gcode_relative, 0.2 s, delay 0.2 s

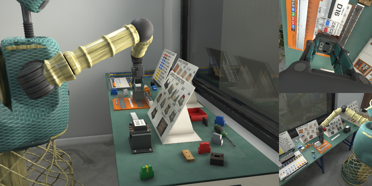R 668 264 113, 0 0 -100, 98 -18 0, 44. Base. Camera 147 -1382 565, 29 92 -27, 95 -31 -3

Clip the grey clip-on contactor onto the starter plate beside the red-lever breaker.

G91 G1 X0.4 Y5.3 Z-5.7 A0.0 B0.0 C0.0 S32.0
